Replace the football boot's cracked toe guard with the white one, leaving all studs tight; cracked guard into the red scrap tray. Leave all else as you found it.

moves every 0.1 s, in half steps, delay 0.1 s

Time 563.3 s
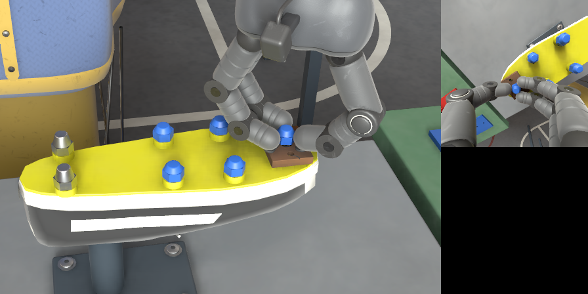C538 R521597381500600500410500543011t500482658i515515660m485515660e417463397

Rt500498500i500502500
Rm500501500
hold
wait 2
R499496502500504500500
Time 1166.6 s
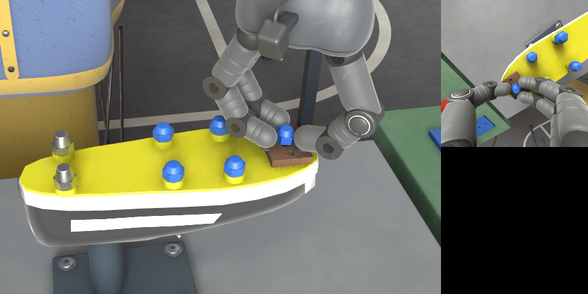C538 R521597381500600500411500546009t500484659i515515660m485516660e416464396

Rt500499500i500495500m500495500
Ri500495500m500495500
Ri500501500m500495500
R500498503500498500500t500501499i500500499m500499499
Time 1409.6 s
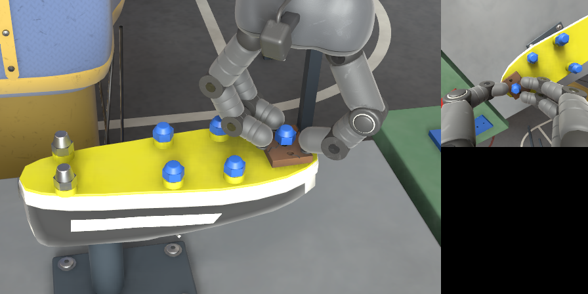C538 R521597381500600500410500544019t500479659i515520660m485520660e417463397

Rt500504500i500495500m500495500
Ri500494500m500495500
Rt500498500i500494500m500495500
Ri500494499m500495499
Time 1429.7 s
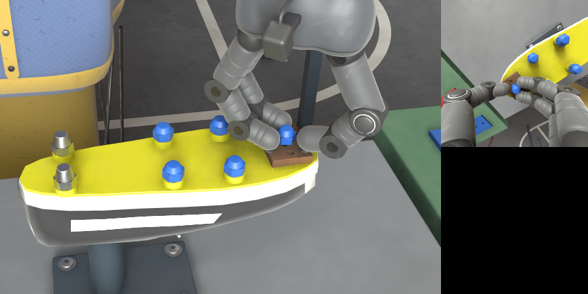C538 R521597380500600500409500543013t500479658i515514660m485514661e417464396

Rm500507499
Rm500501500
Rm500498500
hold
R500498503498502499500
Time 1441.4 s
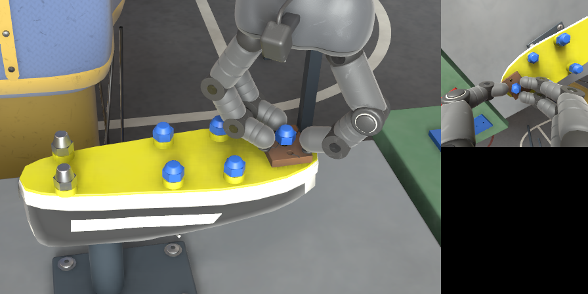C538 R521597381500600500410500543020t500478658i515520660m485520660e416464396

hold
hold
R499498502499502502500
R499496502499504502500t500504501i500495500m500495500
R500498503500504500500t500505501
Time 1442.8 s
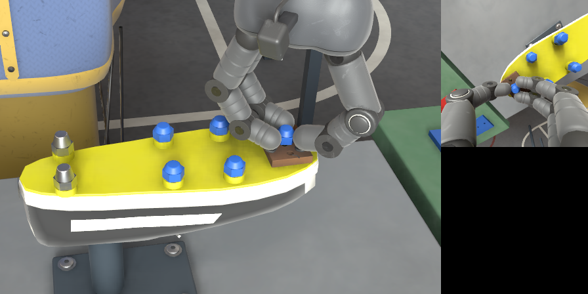C538 R520597381500600500411500545006t500483659i515511660m485511661e416464396

Rt500503499i500497499m500497498
R499496502500498500500t500501500i500499500m500499500
Rt500498500i500502500m500501500
Rt500497500i500503500m500502500
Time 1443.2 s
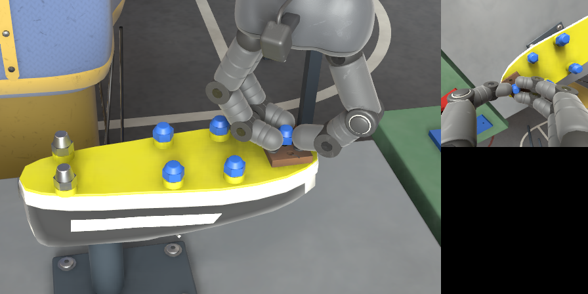C538 R521597381500600500410500543004t500485658i515511660m485511660e417464396

Rt500496500i500504500m500504500
Rt500495500i500505500m500505500
Ri500507500m500510500
Rm500508499
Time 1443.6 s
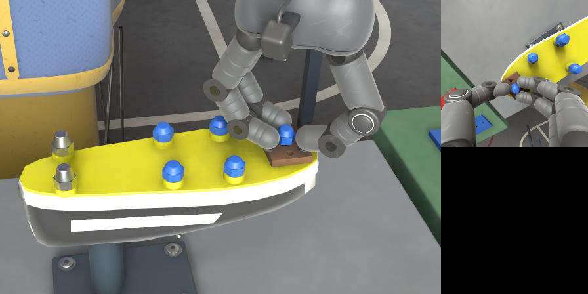C538 R520597381500600500410500543012t500480659i515515660m485514661e416463396

Rm500504499
hold
Rm500499500
hold
R500500503500502500500
R500500503500504500500t500505500i500496500m500496500
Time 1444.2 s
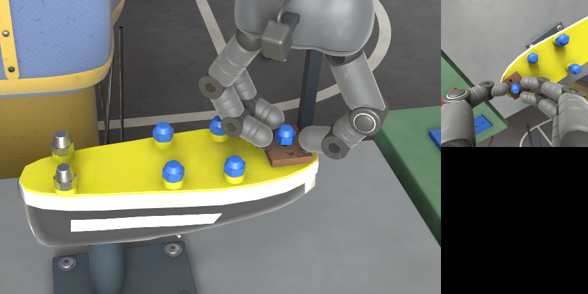C538 R520597381500600500410500543020t500478658i515520660m485521660e416463396

Ri500495500m500495500
R500498503498502499500t500505500
Rt500503500i500495500m500495500
Rt500503500i500495500m500495500
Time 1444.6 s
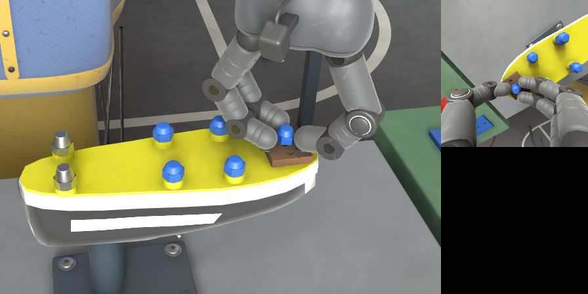C538 R521597381500600500411501545011t500483658i515516660m485516660e416464396

Rt500499500i500495500m500495500
Rt500498500i500495500m500495500
Ri500501500m500495500
R502498501t500501500i500499500m500498500
R502498501500498500500t500503499i500498499m500499499
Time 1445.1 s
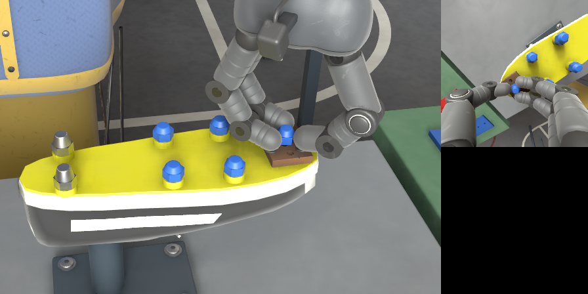C538 R520597381500600500411501545007t500482659i515511660m485511660e416464396

R502498501500496500500t500505498i500496498m500498498
hold
R502498501500498500500t500501499i500499499m500500499
Rt500497500i500505500m500506500
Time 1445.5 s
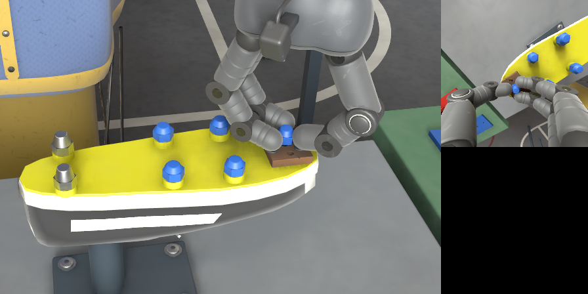C538 R521597381501600500410501543004t500485658i515511660m485511660e416464396

Rt500494501i500509500m500509500
Rt500494501i500509500m500509500
hold
Rm500502500
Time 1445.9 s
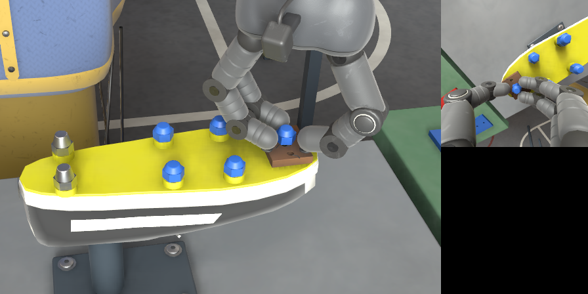C538 R521597381501600500410501543016t500480659i515518660m485519660e416464396

hold
Ri500499500
Ri500499500
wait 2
R498498503500502500500
R496496502500504500500t500504500i500496500m500496500
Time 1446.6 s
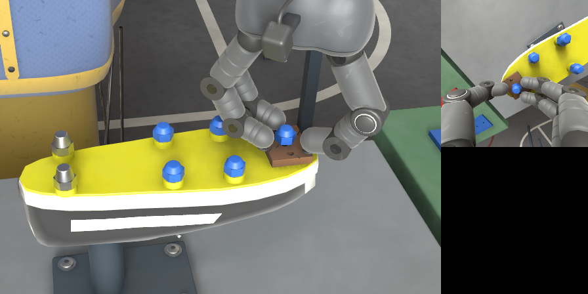C538 R521597381501600500410501543020t500478659i515520660m485521660e416464396

R499496502500504500500t500505500i500495500m500495500
Rt500505500i500495500m500495500
R500498503t500504500i500495500m500495500
Rt500503500i500495500m500495500
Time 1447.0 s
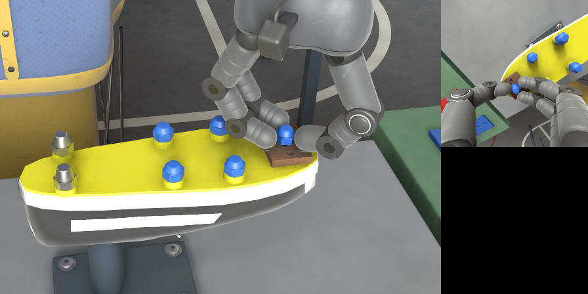C538 R521597381501600500411501545011t500483659i515515660m485516660e416464396

Rt500503500i500495500m500495500
Rt500498500i500495500m500495500
Rt500498499i500499500m500495500
Rt500501499i500499499m500499499
R500498503499498502500t500505498i500499498m500499498
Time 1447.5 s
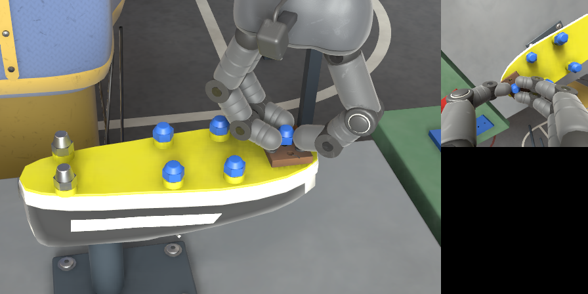C538 R520597381501600500411501545006t500482659i515511661m485511661e416464396

R502500501499496502500t500506498i500497498m500497498
R500498503500496500500t500503499i500498499m500498499
R499498502t500499500i500499500m500499500
Rt500497500i500501500m500501500
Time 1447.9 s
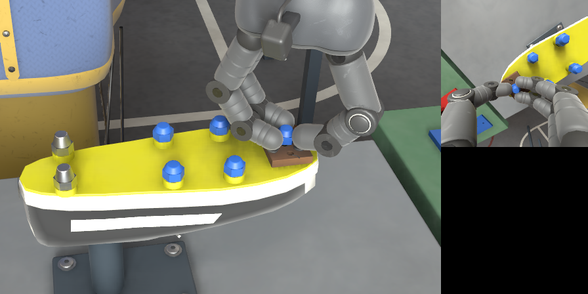C538 R520597381500600500409500543004t500484659i515511660m485511660e416464396

Rt500496500i500503500m500502500
Rt500496500i500504500m500504500
Rt500495500i500505500m500505500
Ri500508500m500510500
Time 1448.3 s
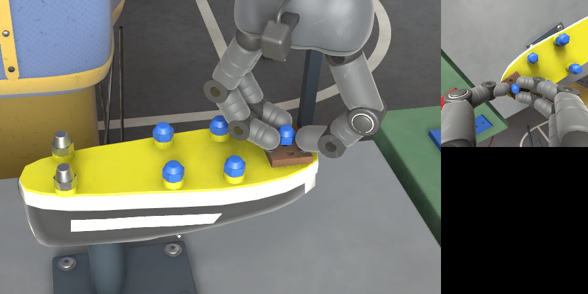C538 R520597381500600500410500543011t500480659i515514660m485514660e416464396

Rt500498500m500507500
Ri500504500m500504500
hold
Rt500501500
hold
R500498503500502500500
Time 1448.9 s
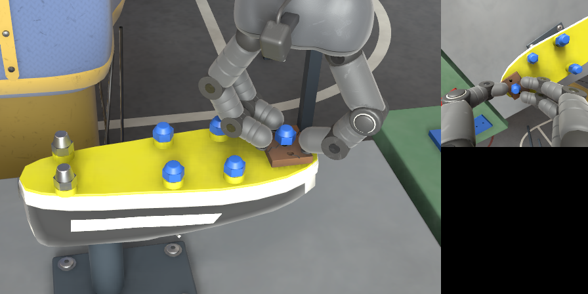C538 R520597381500600500410500543021t500478659i515520660m485521660e416464396

R500498503500504500500t500505500i500496500m500496500
R500498503500504500500i500495500m500495500
Rt500504500i500495500m500495500
Rt500503500i500495500m500495500
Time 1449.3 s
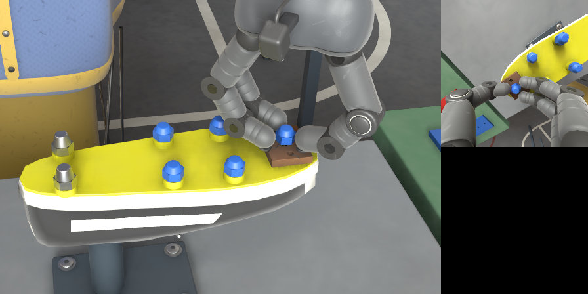C538 R521597381500600500411500545013t500482659i515517660m485517660e416464396

Rt500503500i500495500m500495500
Rt500503500i500495500m500495500
Rt500498500i500495500m500495500
Ri500500499m500494500
Rt500501499i500499499m500499499
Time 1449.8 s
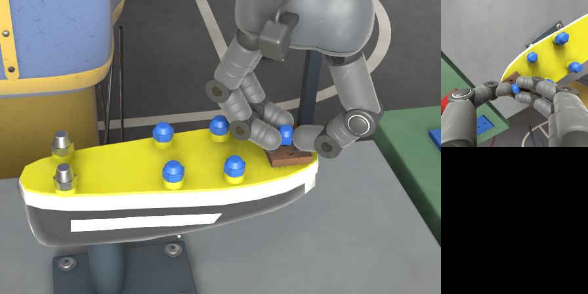C538 R520597381500600500411500545006t500483659i515511660m485511661e416464396

R502498501500498500500t500504498i500498499m500499498
R502498501500496500500t500506497i500496498m500498497
Rt500503499i500498499m500498499
Rt500499500i500499500m500499500
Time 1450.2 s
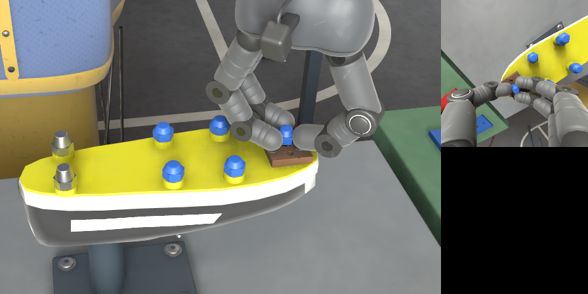C538 R521597381500600500410500543005t500484658i515511660m485511661e416464396

Rt500497501i500501500m500501501
Rt500496500i500503500m500502500
Rt500496500i500504500m500503500
Rt500495500i500505500m500505500
Ri500508500m500510500
Rt500498500i500506500m500507500
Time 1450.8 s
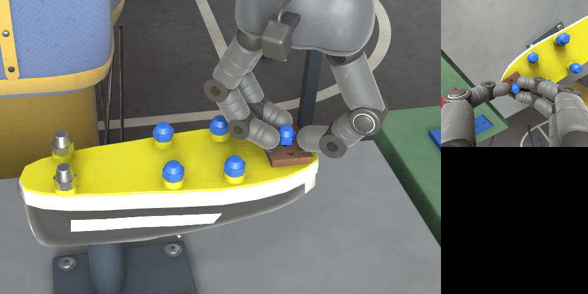C538 R521597381500600500410500543013t500479659i515515660m485514661e416464396

hold
Ri500501500m500500499
hold
Rt500501500
hold
R499498502500502500500t500505500i500496500m500496500
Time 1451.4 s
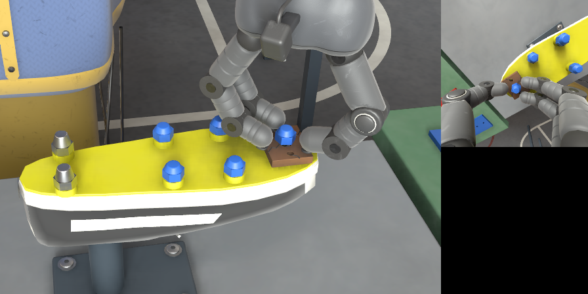C538 R521597381500600500410500543020t500478659i515521660m485520660e416464396

R499498502500504500500t500505500i500495500m500495500
Ri500495500
Rt500503500i500495500m500495500
Rt500503500i500495500m500495500
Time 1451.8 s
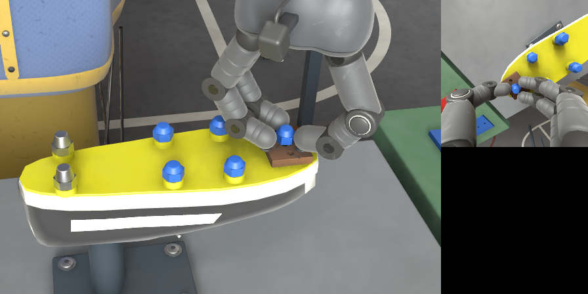C538 R520597381500600500411500545011t500483659i515516660m485516660e416464396

Rt500503500i500495500m500495500
Rt500499500i500495500m500495500
Ri500498500m500495500
Rt500500499m500498500
R500498503500498500500t500503499i500499499m500499499
